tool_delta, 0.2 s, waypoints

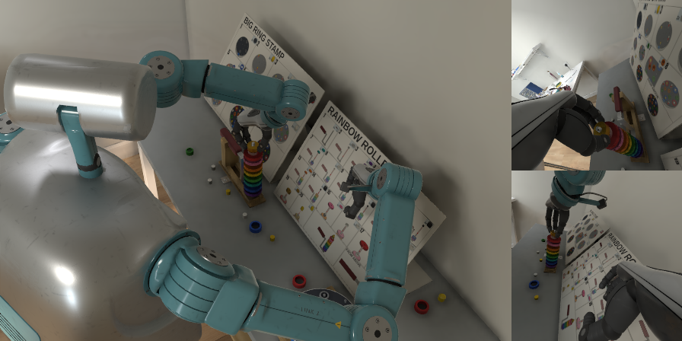R 209 973 844, -31 95 4, 11 0 99, 32, tips 16 14 109, 15 80 109, 7 44 74. L 3 980 1027, 0 100 0, 85 0 -52, 20, tips 16 -30 124, 24 -65 125, 6 -65 125. Base. Camera 1975, 1 72 69, 100 -1 0

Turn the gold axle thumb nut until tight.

R500500500500500500501t500500500i501500500m500500499 L501499500500500542485t502479493i498511497m499511496 B500500500
